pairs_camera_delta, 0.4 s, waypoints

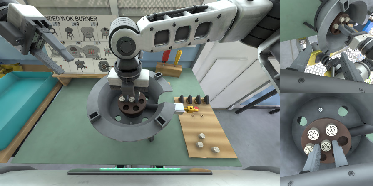R -31 21 351, -1 62 79, 100 7 -4, 27. L -225 -85 272, 59 71 38, 78 -39 -49, 62. Base. Head 0 52. Camera 496, 0 -62 -79

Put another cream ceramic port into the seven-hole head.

R: position x=+30 y=-31 z=-39 rotation rx=+0.0 ry=+0.0 rz=+0.1 grip=+11 | L: position x=+0 y=+0 z=+0 | base forward=+0 left=+0 turn_left=+0.0 | head pan=+0.1 tilt=-0.1
